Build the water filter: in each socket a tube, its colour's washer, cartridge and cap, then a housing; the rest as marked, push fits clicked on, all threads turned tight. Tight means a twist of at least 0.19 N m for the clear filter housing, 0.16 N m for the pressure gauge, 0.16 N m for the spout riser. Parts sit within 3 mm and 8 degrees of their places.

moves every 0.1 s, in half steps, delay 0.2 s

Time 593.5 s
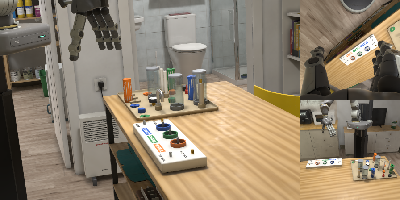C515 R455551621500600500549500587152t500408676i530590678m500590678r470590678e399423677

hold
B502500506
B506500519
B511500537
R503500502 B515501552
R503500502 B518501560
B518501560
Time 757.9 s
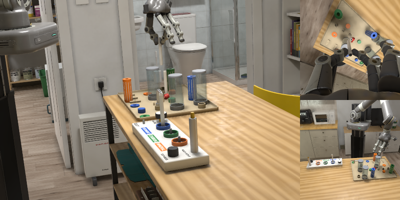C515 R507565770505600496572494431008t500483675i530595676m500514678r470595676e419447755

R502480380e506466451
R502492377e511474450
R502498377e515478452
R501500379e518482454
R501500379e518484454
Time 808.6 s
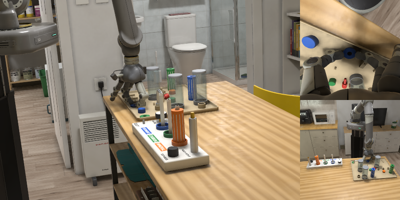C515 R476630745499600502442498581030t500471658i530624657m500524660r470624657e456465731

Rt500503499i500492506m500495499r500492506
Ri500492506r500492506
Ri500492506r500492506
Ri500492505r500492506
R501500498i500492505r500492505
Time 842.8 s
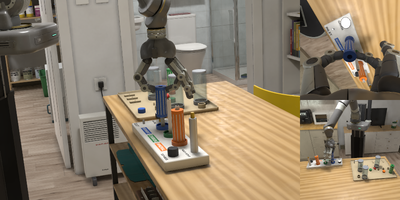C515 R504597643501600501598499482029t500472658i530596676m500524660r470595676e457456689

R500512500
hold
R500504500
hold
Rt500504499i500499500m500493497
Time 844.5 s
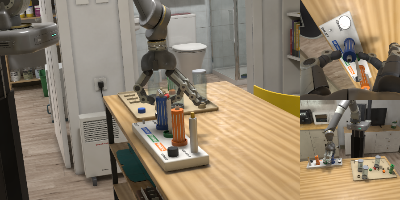C515 R504602643501600501598499482045t500464658i530621660m500533660r470620660e458457689

R504460548i500505496
R508468579r500501499
R509478606i500503497e483478573
R510486619e483486580
R511492622r500503497
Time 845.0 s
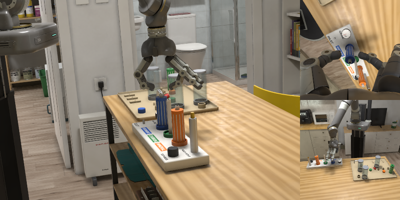C515 R505592660502600501598498482047t500464658i530625657m500534660r470623659e452449701

R511498622
R511500622
R511500625
R511500625
R511500622e482510572
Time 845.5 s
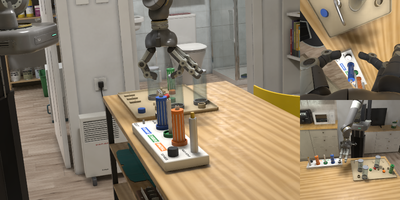C515 R508591694501600500598499481047t500464658i530625657m500534660r470622659e447448720

R509500621
R511500622
R511500622
R511500622
R511500622500500500500
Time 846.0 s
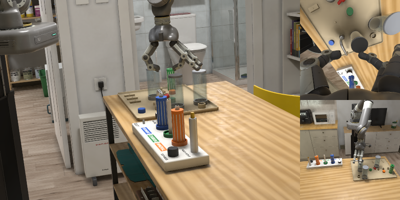C515 R511591728501600500598499481047t500464658i530625657m500534660r470622659e441452739

R511500622e479532561
R511500622e480536559
R511500622
R511500622
R511502622
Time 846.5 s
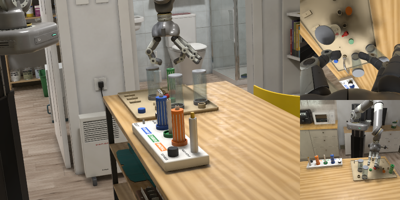C515 R514591762501600500598499481047t500464658i530625657m500534660r470622659e436461755

R511504622
R511510618
R510516609
R507520588e502560530
R506520557
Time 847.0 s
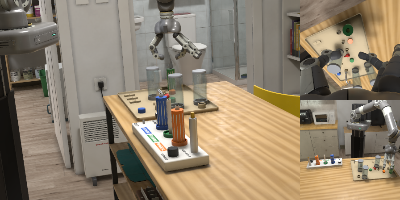C515 R517593795501600500598499481047t500464658i530625657m500534660r470622659e435476766

R504516527
R502512508
R500508500
R498504499
hold
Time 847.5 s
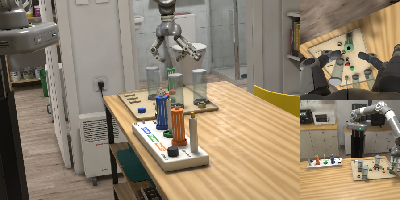C515 R518597803501600500598499481047t500464658i530625657m500534660r470622659e436483769

hold
hold
R498518499
R498536499
R498548499
R498546499
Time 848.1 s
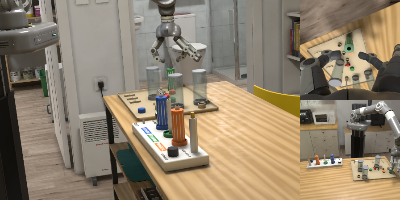C515 R517600803501600500598499482047t500464658i530625657m500534660r470622659e437485769

R499536497
R500522500
R500512500
hold
hold
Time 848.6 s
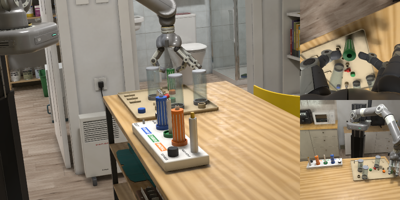C515 R517610803501600500598499481047t500464658i530625657m500534660r470622659e438491769

Rt500503500m500496500r500503497
Rt500504500m500495500
Rm500495500
Rt500506500m500495500r500503497
Rt500506500m500495500
Rm500495500
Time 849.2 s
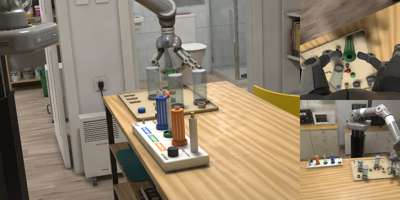C515 R517610803501600500598499481039t500467658i530625657m500529660r470621660e438491769

Rt500501500m500499500
Rt500500499i500498501m500497499r500503497
Rt500502498i500493506m500493497r500499500
Rt500505497i500493506m500490495r500495504
Ri500492506r500494505
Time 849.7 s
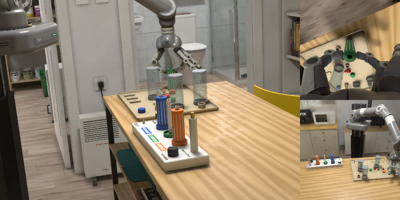C515 R517610803501600500598499481032t500470658i530623658m500526660r470620661e438491769

Rt500507498i500492506m500491497r500495504
Ri500492506r500496503
Rt500506498i500492505
Ri500492505m500490496r500497502
R500496500i500492505
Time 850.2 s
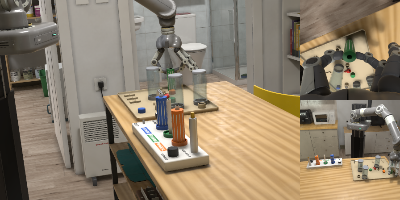C515 R517610803501600500598499481030t500471658i530611667m500524660r470611668e438491769

R500486500i500492505
R499472497i500491504r500499500
R499448497
R498426492i500495502r500497501
R498404477r500494503
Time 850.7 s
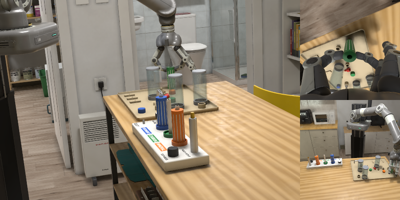C515 R517606803501600500598499481030t500471658i530598675m500524660r470607671e437486769

R499396458r500493504e479424481
R498402434r500493504e479422474
R495418413
R496438397
R495456387
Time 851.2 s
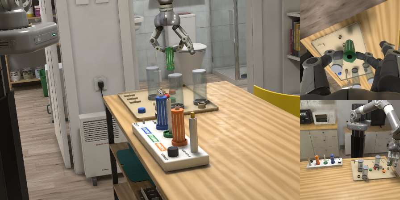C515 R517580792502600501598498481030t500471658i530595676m500524660r470599675e431464762

R495476380
R495488377e504460457
R495494377e506468458
R494496379499502502500e511470454
R495498377e515474452
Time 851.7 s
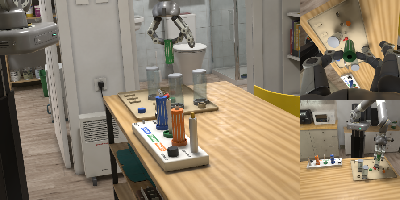C515 R515572760501600501598499482030t500471658i530595676m500524660r470598675e431450749

R496498378499500502500e515478452
R495496380e516480451
R494496379e516482451
R494498379
R494498379
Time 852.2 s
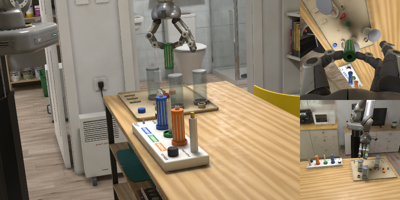C515 R514571726501600501598500481030t500471658i530595676m500524660r470598676e435443735

R495498380499502502500
R496498378
R495498377e521500449
R494496379e521502449
R494498379e522504445
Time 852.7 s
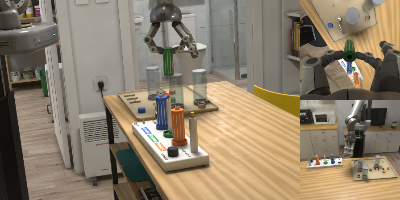C515 R513571692500600501598500480030t500471658i530595676m500524660r470598676e440441719

R495498380e523508443
R496498378e522512440
R495498380e522514438
R495496380e522516438
R494496379e522520438
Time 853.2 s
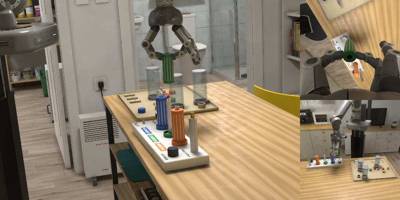C515 R511570659500600501598501480030t500471658i530595676m500524660r470598676e447444703

R494498386e519522438
R495498399e517520442
R497488421e510514456
R497482446
R498490475
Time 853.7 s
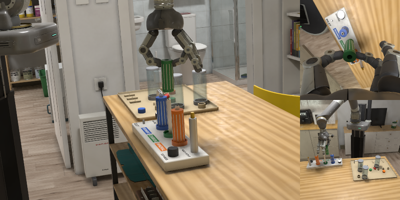C515 R510569628499600501598501480030t500471658i530595676m500524660r470598676e451449687

R500504493
R500512500
R500510500
R499504502
hold
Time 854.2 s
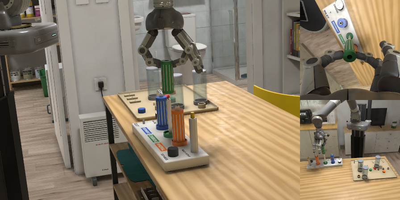C515 R510569623500600501598500480030t500471658i530595676m500524660r470598676e452450685

hold
hold
R500512500
R497526501
R497530501
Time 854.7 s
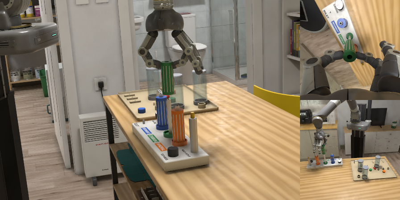C515 R510570623500600501598500480030t500471658i530595676m500524660r470598676e452450685

R499528502501500498500
R500536500
R500552500
R500572500
R502582501
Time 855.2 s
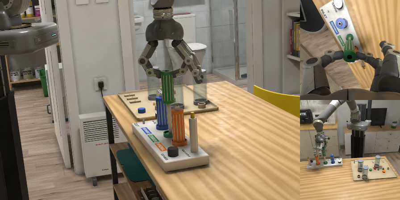C515 R509579623500600501598500480030t500471658i530595676m500524660r470598676e455455683

R500580500e527544491
R500568500
R497548501
R498530499
hold
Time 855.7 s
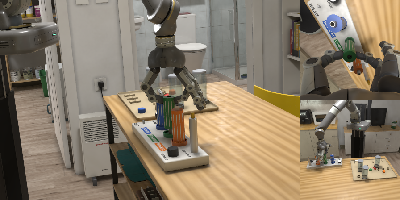C515 R510600623500600501598500480030t500471658i530595676m500524660r470598676e462466679

R499504502
hold
hold
Rt500504499m500493498
R502502501t500501499m500497499
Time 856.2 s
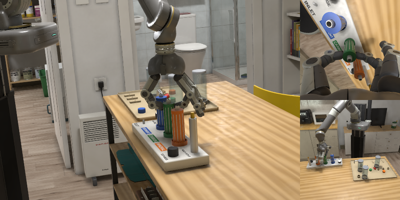C515 R509602623501600501598499480029t500471657i530595676m500524659r470598676e462466679

Rt500499500m500501500
Rt500498500m500502500
Rt500497500m500503500
R499500502t500496500m500504500
Rt500494500i500514493m500507500r500513492
Rt500497501i500520489r500520488
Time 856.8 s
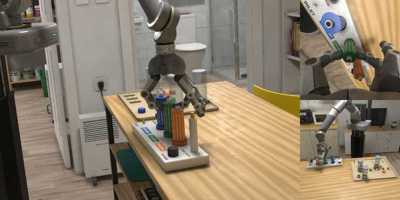C515 R509602623501600501598500480035t500469657i530595676m500526659r470598676e462467679

Ri500522486r500520487
R500492500i500515489m500501501r500513490
R500474500i500511492
R496454509500496500500t500499501i500507494m500499500r500506494
R490440534500488500500t500504499i500501500m500490497r500504496
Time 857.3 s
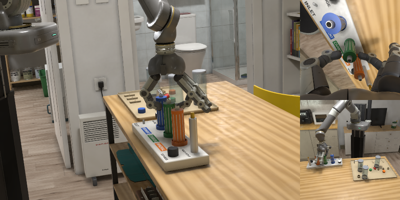C515 R509601623501600501598500480045t500465658i530619661m500533660r470619662e461465679

R485440562500480500500t500499500i500502498m500499499r500506494
R478452591499472502500t500507498i500497502m500490497r500504497
R472468608499466502500t500501500i500502498m500504502r500509492e462444561
R469482616500462500500r500505496e462450559
R471490617500458500500r500503497
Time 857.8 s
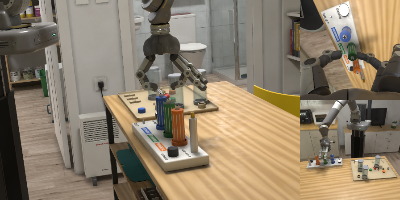C515 R505587639501600501600499498035t500468657i530622659m500526658r470620661e452449691

R471496617501456503500
R471498617501456503500
R471500617500454500500r500503497
R469502616500452500500r500504496
R469506616502452501500
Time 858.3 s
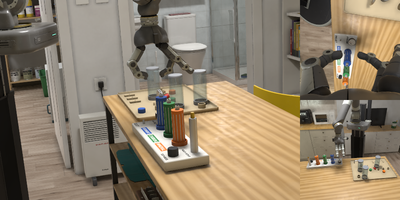C515 R497585672501600500592499539041t500467658i530625657m500531660r470622660e441438704

R472512616502454501500e479492539
R471524613500456500500r500503497e489500543
R472540608500458500500e505512539
R475562596502460501500r500503497e526528534
R480580578502466501500
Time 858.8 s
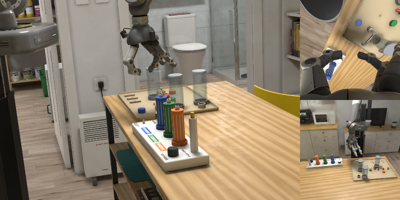C515 R489589704501600500566499575041t500467658i530625657m500531660r470622660e437437715

R487590556503472499500
R492584533503478499500
R497560512501484498500r500503497
R499536502501492498500
R498520499
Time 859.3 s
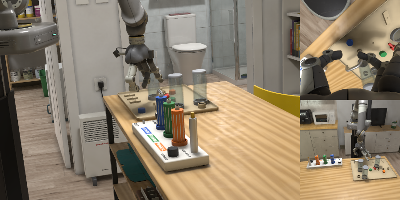C515 R485611720500600501542499591041t500467658i530625657m500531660r470621660e449450720

R500510500r500503497
R500504500
Rr500503497
Rr500503497
Rr500506494
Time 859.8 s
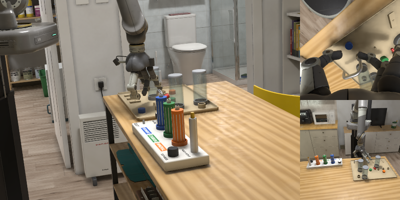C515 R484615720500600501540499591041t500467658i530625657m500531660r470618663e451452719

R500508500
R498524499r500507494
R499538497
R499546497r500504497
R500544500r500503497
R500532500
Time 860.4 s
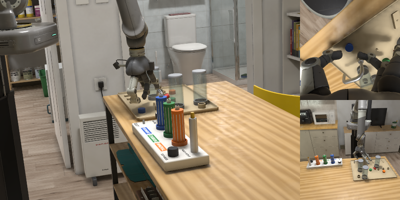C515 R484621720500600501541499591041t500467658i530625657m500531660r470623659e456458718

R500520500
hold
hold
hold
Rt500506500m500495500
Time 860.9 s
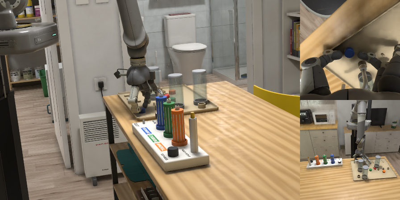C515 R484627720500600501541499591041t500467658i530625657m500531660r470625657e459463718

hold
Rm500495500
Rt500503500m500495500
Rt500502500m500495500
Rt500502500m500495500
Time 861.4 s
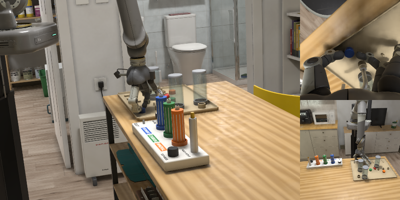C515 R484627720500600502540498591030t500472658i530625657m500525660r470625657e459463718

Rt500503500m500495500
Rt500504500m500495500
Rt500500499i500499501m500498499r500499501
Rt500501498i500494505m500495497r500494505
Ri500493506r500493506
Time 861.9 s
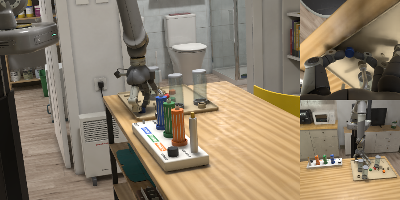C515 R484627720500600502540498591024t500474659i530625657m500521661r470625657e459462718

Rt500504499i500492506m500495498r500492506
Ri500492506r500492506
Ri500492506r500492506
Rt500503499i500492505r500492505
R500498500i500492505r500492505
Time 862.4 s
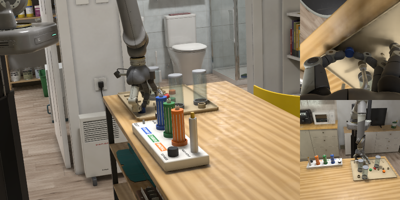C515 R484627720500600501541499591022t500475658i530613666m500520660r470613666e459462718

R500486500i500492505r500492505
R499464497i500493504m500495498r500493504
R502438494i500494503r500494503
R505418482
R510406459e447430482
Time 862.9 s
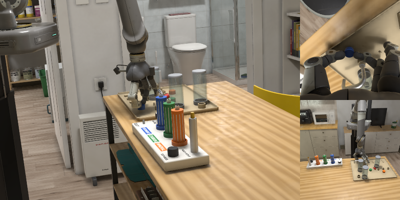C515 R484619720501600502540498591022t500474658i530602673m500520660r470602673e454456717

R517406434e449436469
R522420412
R526438395
R529454387
R531466384499502502500
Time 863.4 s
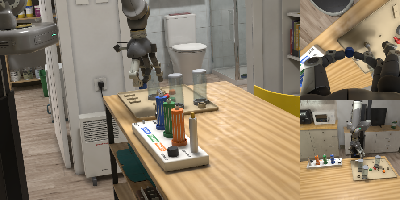C515 R489597700501600502540498592022t500474658i530600673m500520660r470600673e443440706

R532476382
R533482380e511510450
R531482379499502502500
R531482384
R527484389
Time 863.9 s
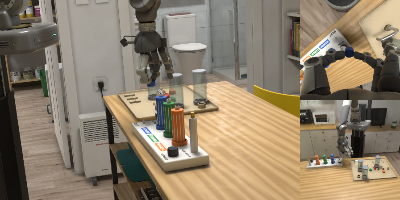C515 R498589668500600502541499591022t500474658i530600673m500520660r470600673e444441690

R525484404
R517478430
R511478457
R505492482
R502506494
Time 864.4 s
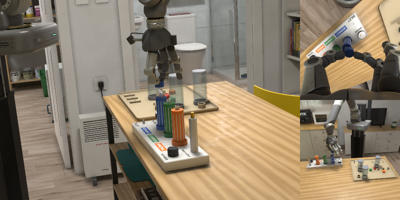C515 R504584645499600502542499591022t500474658i530600673m500520660r470600673e445444679

R500512500
R501510503
R499506502
hold
hold
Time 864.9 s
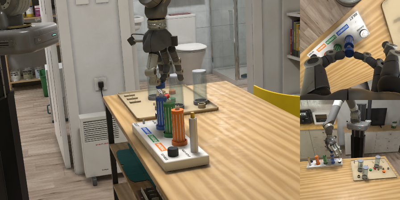C515 R504586644499600501542499591022t500474658i530600673m500520660r470600673e446445678

R498512499
R498522499
R500526500501500498500
R500522500
R498520499
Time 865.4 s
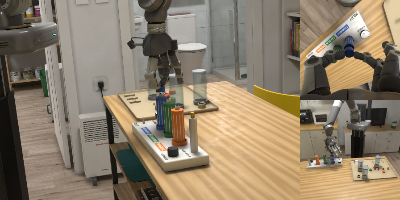C515 R504590644500600502542499591022t500474658i530600673m500520660r470600673e448447677

R500518500
R500512500
hold
hold
R500502500m500496499
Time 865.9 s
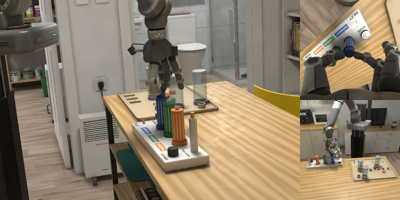C515 R504594644500600502542498591022t500474658i530600673m500520660r470600673e449449676

R500500500t500501500m500498500
Rt500499500m500501500
Rt500498500m500502500
Rt500496500m500503500
Rt500495500m500505500
Rt500494500i500509495m500508500r500509495
Rt500496500i500516490m500507500r500514491
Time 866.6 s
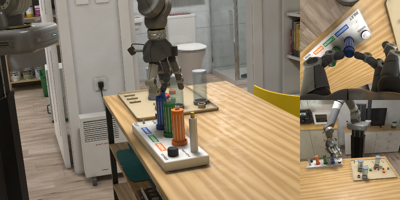C515 R504594644500600502542498591028t500471658i530600673m500523660r470600673e449449676

Rt500498500i500518488r500515490
R500494500i500514490r500512492
R501482503m500501500r500508494
R501474513500502500500t500499500i500506496m500502500r500507495
R504478538500504500500r500506495
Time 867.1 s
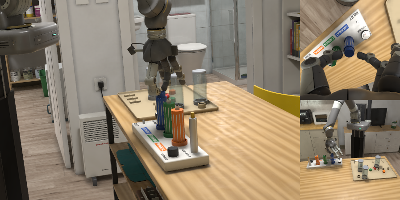C515 R504592644500600502542498591039t500468657i530621660m500530660r470619662e448448676

R508484565500508500500i500502498m500501500e499486549
R511484593500514500500
R512484613499520502500
R511484618499522502500
R513482619502524501500
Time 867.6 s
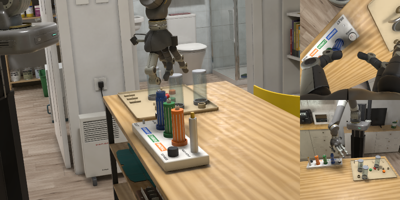C515 R506587664500600501552499586041t500467657i530624657m500531660r470624657e446443690

R513482619502528501500
R515482620500530500500
R514482621500530500500e484498578
R512482620500530500500e483502577
R513484619500530500500e482504572
